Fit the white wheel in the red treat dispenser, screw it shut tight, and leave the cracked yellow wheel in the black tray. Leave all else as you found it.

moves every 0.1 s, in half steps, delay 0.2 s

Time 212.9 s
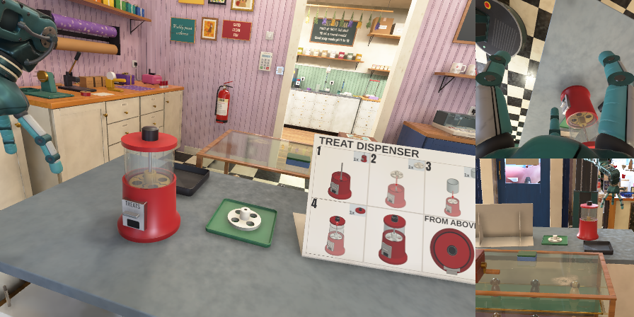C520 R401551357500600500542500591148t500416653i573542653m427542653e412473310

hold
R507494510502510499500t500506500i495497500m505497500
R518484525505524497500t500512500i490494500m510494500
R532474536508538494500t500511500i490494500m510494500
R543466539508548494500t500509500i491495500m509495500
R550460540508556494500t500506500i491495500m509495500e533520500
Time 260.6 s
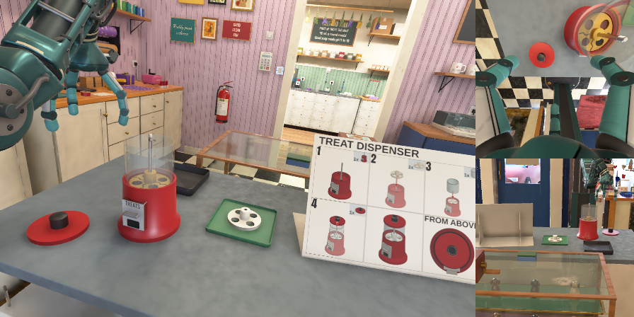C520 R428531380500600500572500430126t500429652i562536653m438536653e432515316

R602496529500510500500
R590500526502510499500
R562512519
R534522511
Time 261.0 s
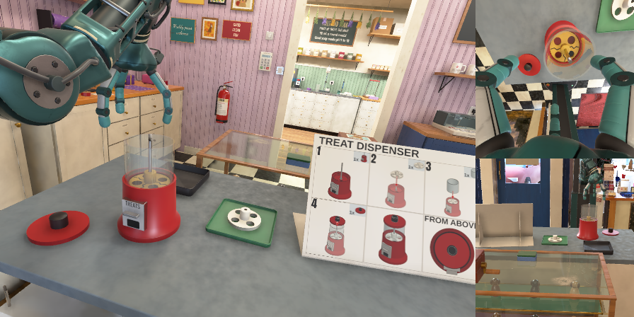C520 R449529387500600499566500425126t500429652i562536653m438536653e444507320

R511522504
R503514501
hold
hold
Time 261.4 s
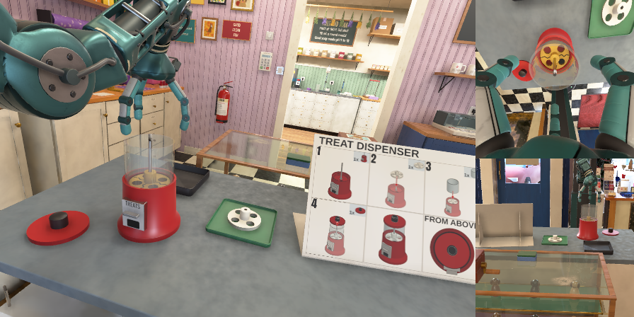C520 R456533389500600500565500424126t500429652i562536653m438536653e448505319

hold
R500520500
R500542500
R499558498
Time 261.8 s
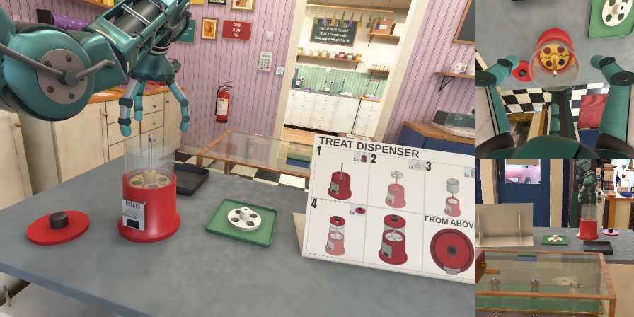C520 R456533389500600500565500424126t500429652i562536653m438536653e448505319

R500558500t500505500i498499500m502499500
R500548500t500510500i493496500m507496500
R500532500t500513500i490494500m510494500
R500514500i490494500m510494500
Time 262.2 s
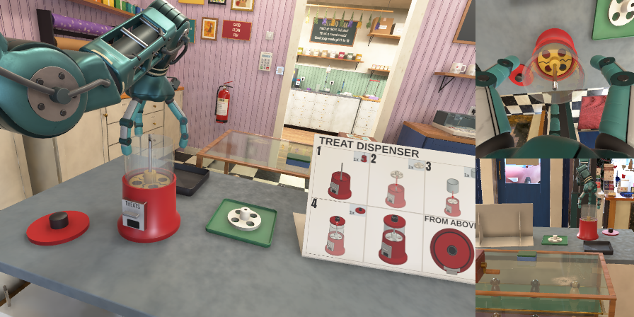C520 R456544389500600500565500424123t500431652i561535653m439535653e447509317

Rt500502501i496498500m504498500
Rt500493501m501499500
Rt500506501i484491500m516491500
Rt500521499i467481495m532481495
Rt500532496i457475489m543475489
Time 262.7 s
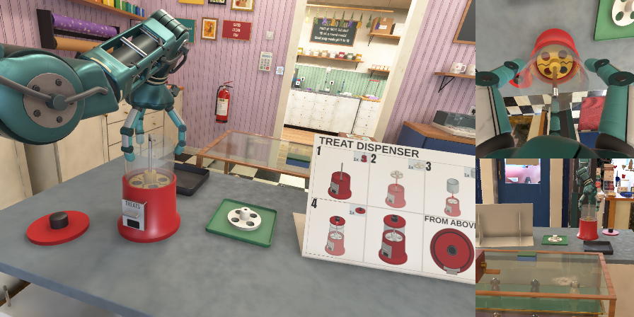C520 R456547389500600500565500424108t500437653i553531652m446531652e447510316

R500498500i459476489
R500480500500502500500t500527497i461477490m539477490
R500456500500506500500t500524498i464479492m536479492
R500424500500512500500t500521499i467481494m533481494
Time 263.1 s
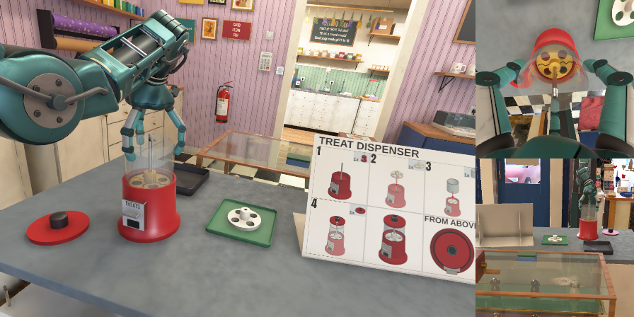C520 R456547389500600500565500424102t500440653i551529653m448530652e447510316

R500400500500518500500t500518499i471483495m529483495
R498386501500522500500t500516499i473485496m527485496
R500388500500522500500t500514500i475486497m525486497
R509404491500520500500t500513500i476487497m524487498
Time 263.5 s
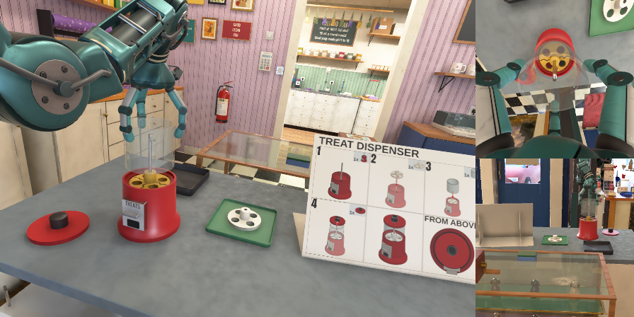C520 R456531389500600500557500418103t500439653i551530653m448530652e448504320

R523426478500518500500i477487497m523487498
R546458456500516500500t500513500i477488498m523488498
R565486436500512500500i477487498m524487498
R576512426498510501500
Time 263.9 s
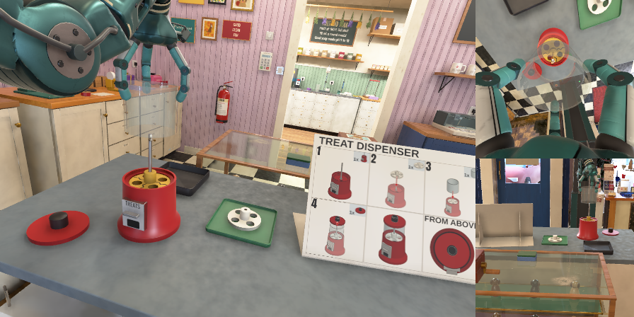C520 R458514387500600500546500411103t500439653i551530653m448530653e449498323

R578530426498512501500t500514500i476487497m524487497
R570554433500512500500i475487497m525487497
R560572440499512498500
R545590454497512499500
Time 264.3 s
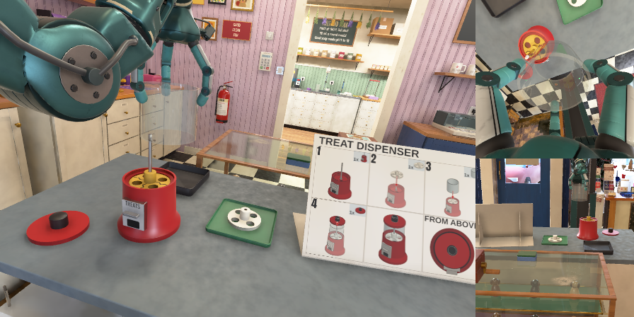C520 R474516372500600500537500407103t500439653i551530653m448530653e459507313

R533600467498514501500
R525606477500512500500
R520608482500512500500i475487497m525487497
R516610483500510500500i475487497m525487497
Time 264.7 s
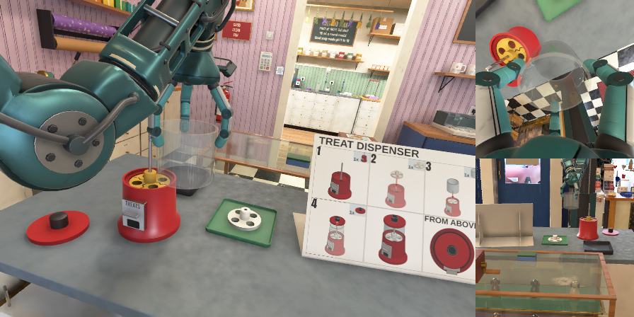C520 R482532363500600500530500405103t500439653i551530653m448530653e460517304

R515612484500510500500i475487497m525487497
R514610487501508497500i475487497m525487497
R510606489501508497500i475487497m525487497
R506590493i475487497m525487497
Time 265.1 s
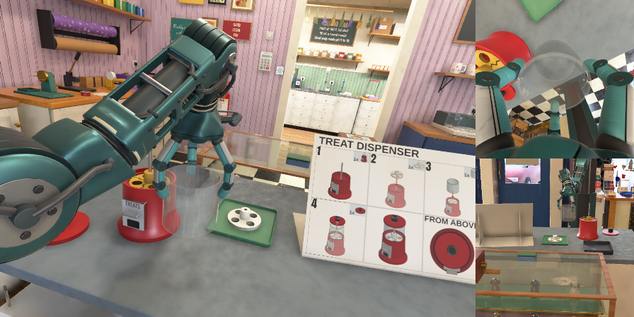C520 R486555360499600500522500403103t500439653i551530653m448530653e456527295

R503570496i475487497m525487497
R500544500i475488497m525487497
R500528500t500510501i481491499m519490499
Rt500504500i494497500m507497500
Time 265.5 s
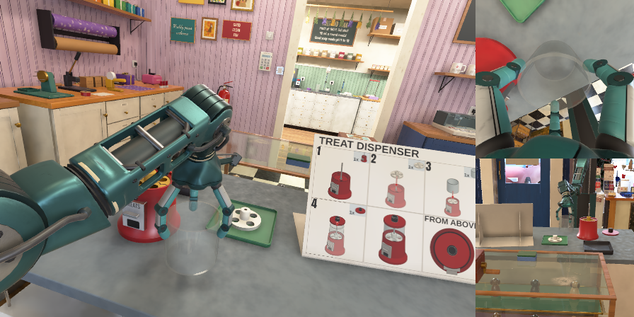C520 R487575358500600500519500402103t500439653i551530653m448530653e453532289

Rt500499500i501500500m499500500
Rt500499500i501501500m499501500
Rt500498500i501501500m499501500
Rt500498500i501501500m498501500
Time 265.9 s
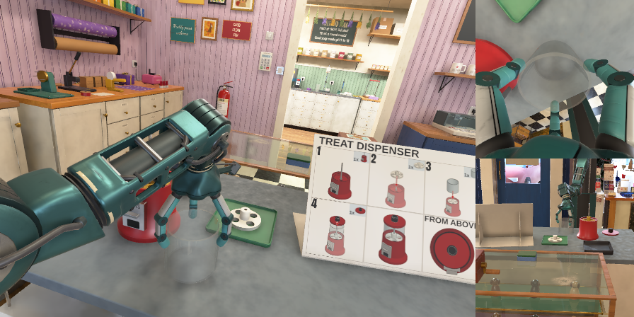C520 R487578358500600500519500402108t500437653i553531653m446531652e453532288

Rt500495500i505503500m496503500
Rt500492499i508505500m492505500
Rm494504500
hold
R500486500t500499500
